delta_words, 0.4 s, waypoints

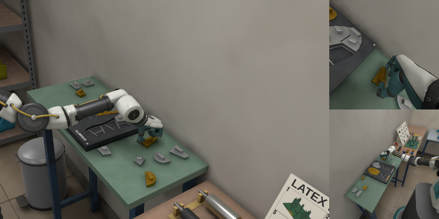R -7 810 1156, 5 100 5, 72 -7 69, 26, tips 16 18 107, 16 75 108, 6 43 74, -10 40 66, -21 39 59. Base. Camera 829, 3 50 86, 100 -7 0

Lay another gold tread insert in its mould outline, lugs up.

R down 5 close 8t500504499i501492500m500500499r500500500l500500500 B500500500
